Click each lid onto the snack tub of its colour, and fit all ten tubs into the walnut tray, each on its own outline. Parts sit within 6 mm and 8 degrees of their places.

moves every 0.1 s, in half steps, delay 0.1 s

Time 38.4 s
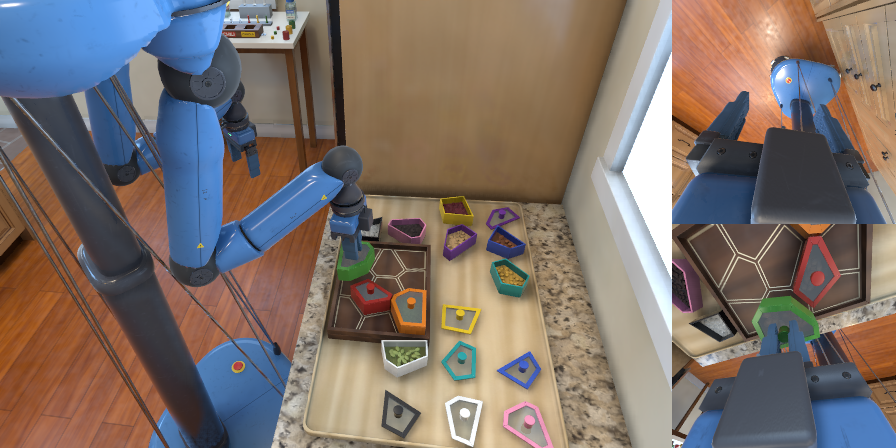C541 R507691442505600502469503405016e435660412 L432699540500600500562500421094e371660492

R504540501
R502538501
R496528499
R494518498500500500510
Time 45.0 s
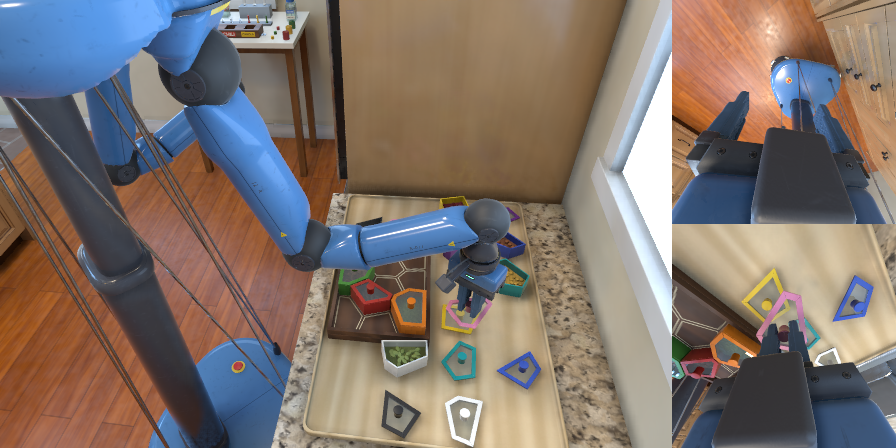C541 R561697414500600499587499451016e482659420 L432699540500600500562500421094e371660492

R465504602502398501500
R464504602502396501500
R464504602500396500500
R465504602500396500500
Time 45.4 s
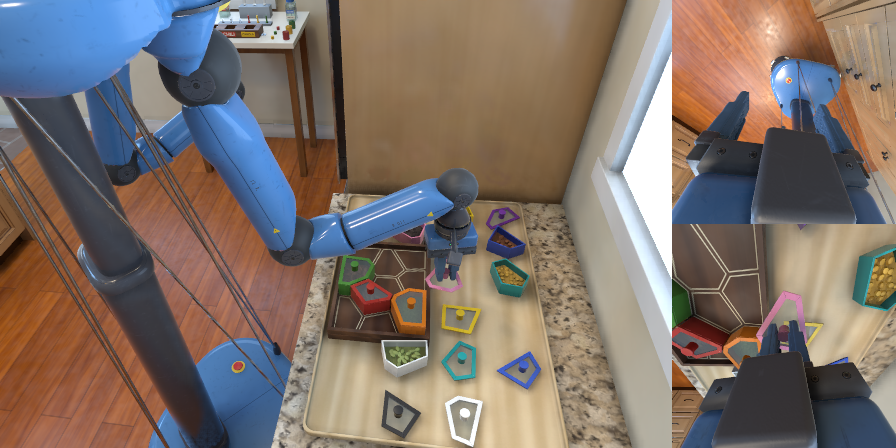C541 R552698437500600500596500528016e476661425 L432699540500600500562500421094e371660492

R465504602502396501500
R466506601502396501500
R468506597502400501500
R468504591502406501500
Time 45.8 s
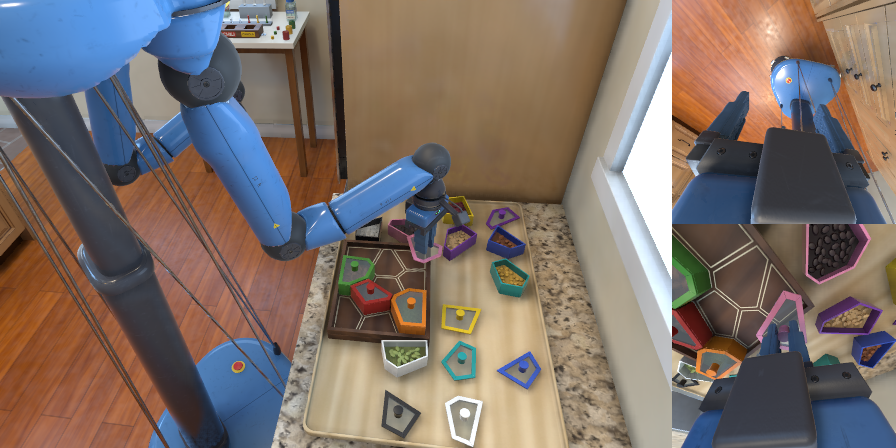C541 R544699459500600499547500588016e473661429 L432699540500600500562500421094e371660492

R477500568502430501500
R486500542500456500500
R494500519500480500500
hold
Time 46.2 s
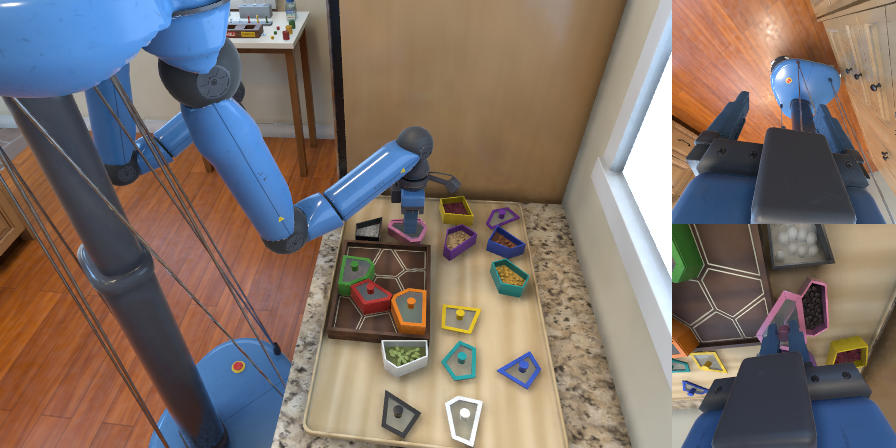C541 R540700472500600499502501600016e474660432 L432699540500600500562500421094e371660492

R501500498502500501500
hold
hold
R504506523
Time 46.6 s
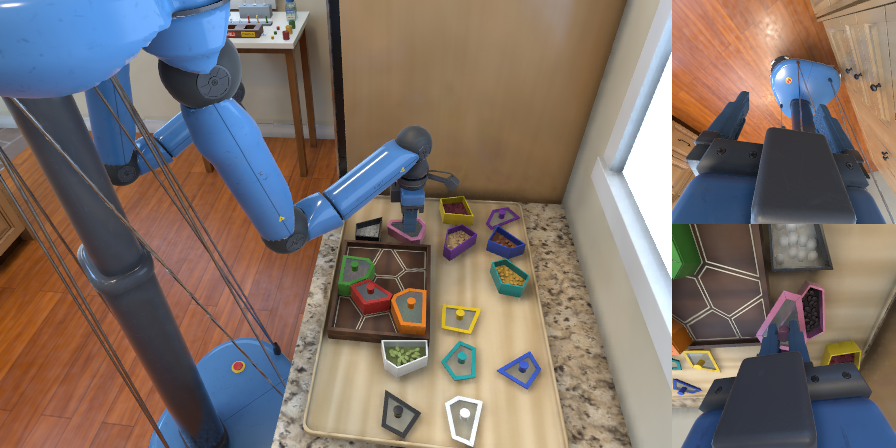C541 R540700472500600500501500600016e474660432 L432699540500600500562500421094e371660492

R506512543498500499500
R507512542
R505512530
R502512516
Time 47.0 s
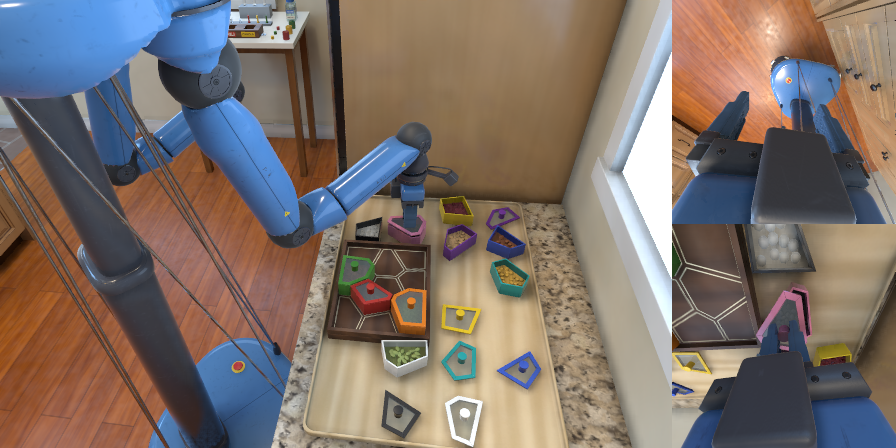C541 R541703481500600499501501600016e477659436 L432699540500600500562500421094e371660492

R501514503
R499514497
R499512497
R500514500
